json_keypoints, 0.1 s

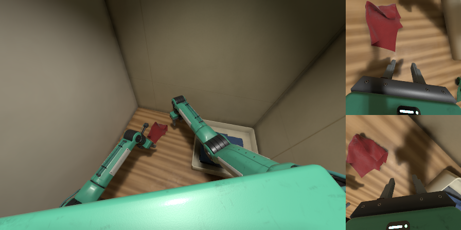R 674 -130 110, -4 1 -100, 39 -92 -3, 50. L 532 72 97, 17 -38 -91, -71 -68 15, 44. Base. Head -9 52. Camera 131 -11 905, 61 -9 -79, -15 -99 0
{"right": {"points": [678.8, -132.0, 230.3, 660.4, -98.2, 111.4, 687.6, -162.7, 109.5]}, "left": {"points": [511.7, 117.7, 205.6, 509.1, 50.0, 101.5, 554.8, 93.6, 91.6]}, "base": [0.0, 0.0, 0.000], "head": [-0.151, 0.902]}

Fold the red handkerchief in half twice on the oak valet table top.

{"right": {"points": [674.0, -136.8, 225.0, 650.5, -100.2, 107.8, 690.1, -157.8, 102.8]}, "left": {"points": [511.9, 117.7, 205.4, 509.1, 50.1, 101.3, 554.8, 93.8, 91.4]}, "head": [-0.149, 0.905]}
